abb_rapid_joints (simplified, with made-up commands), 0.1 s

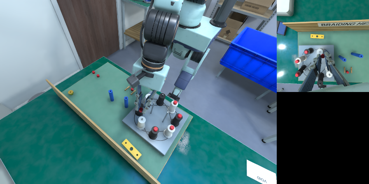R joints -5 35 9 107 -10 27 5, 551 111 174, 19 5 -98, 26 -97 0, 15. Torso joints 308. Base. Camera 760 233 589, -49 -34 -80, -63 77 6
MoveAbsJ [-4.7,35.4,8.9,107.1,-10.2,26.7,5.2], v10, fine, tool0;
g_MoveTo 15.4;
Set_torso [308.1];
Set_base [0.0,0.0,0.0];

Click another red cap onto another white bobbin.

MoveAbsJ [-7.6,38.1,7.7,104.1,-10.3,26.9,8.0], v200, fine, tool0;
g_MoveTo 0.1;
Set_base [-0.1,-0.1,0.0];
